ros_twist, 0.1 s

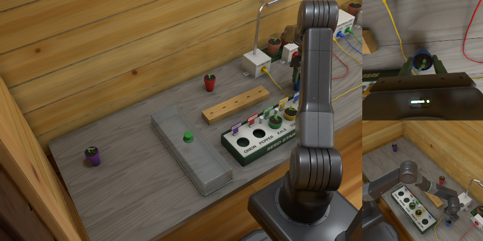R 523 -439 64, 0 0 -100, 1 -100 0, 51. Base. Camera -254 555 1077, 61 -31 -73, -51 -86 -6

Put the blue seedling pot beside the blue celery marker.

twist: {linear: {x: 0.001, y: -0.001, z: 0.073}, angular: {x: 0.00, y: 0.00, z: 0.00}}
gripper: {position: 0.050}
cmd_vel: {linear: {x: 0.000, y: 0.000}, angular: {z: 0.00}}
